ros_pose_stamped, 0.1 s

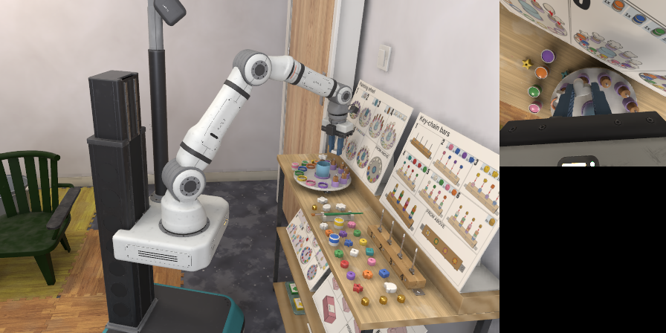R 550 399 108, 5 8 -100, 77 -63 -1, 26. Base. Camera 473 -1038 655, -16 90 -41, 98 18 2
pose: {position: {x: 0.5499, y: 0.3989, z: 0.1076}, orientation: {x: -0.903, y: -0.427, z: -0.041, w: 0.025}}
gripper: {position: 0.0261}
base: {forward: 0.0000, left: 0.0000, turn_left: 0.000}

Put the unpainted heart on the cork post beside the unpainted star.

pose: {position: {x: 0.5532, y: 0.3932, z: 0.0984}, orientation: {x: -0.884, y: -0.465, z: -0.043, w: 0.026}}
gripper: {position: 0.0207}
base: {forward: 0.0001, left: 0.0000, turn_left: 0.000}
